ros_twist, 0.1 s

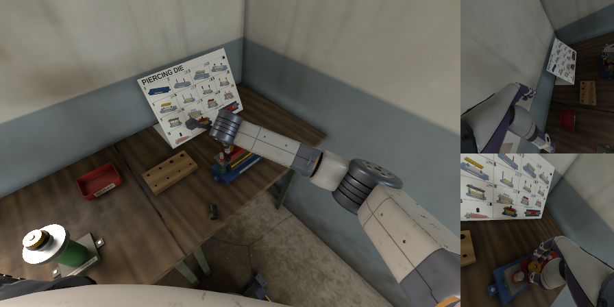R 583 88 991, 2 3 -100, 100 -6 2, 19, tips 15 30 124, 24 63 125, 6 65 125, -10 43 56, -22 42 51. L 358 515 1379, 0 0 -100, -100 0 0, 96, tips 15 12 123, 21 -106 124, 4 -106 125, -13 -107 122, -28 -104 102. Base. Head 9 51. Camera 126 13 1518, 63 10 -77, 16 -99 0

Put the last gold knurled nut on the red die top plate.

right_twist: {linear: {x: 0.000, y: 0.000, z: 0.000}, angular: {x: -0.03, y: -0.01, z: 0.17}}
right_gripper: {position: 0.005}
right_thumb: {thumb_x: -0.007, thumb_y: -0.018, thumb_z: 0.005}
right_index: {index_x: 0.000, index_y: 0.000, index_z: 0.000}
right_middle: {middle_x: 0.001, middle_y: 0.014, middle_z: 0.005}
right_ring: {ring_x: 0.000, ring_y: 0.000, ring_z: 0.000}
right_little: {little_x: 0.000, little_y: 0.000, little_z: 0.000}
left_twist: {linear: {x: 0.000, y: 0.000, z: 0.000}, angular: {x: 0.00, y: 0.00, z: 0.00}}
left_gripper: {position: 0.096}
left_thumb: {thumb_x: 0.000, thumb_y: 0.000, thumb_z: 0.000}
left_index: {index_x: 0.000, index_y: 0.000, index_z: 0.000}
left_middle: {middle_x: 0.000, middle_y: 0.000, middle_z: 0.000}
left_ring: {ring_x: 0.000, ring_y: 0.000, ring_z: 0.000}
left_little: {little_x: 0.000, little_y: 0.000, little_z: 0.000}
cmd_vel: {linear: {x: 0.000, y: 0.000}, angular: {z: 0.00}}
head: {pan: 0.00, tilt: 0.00}
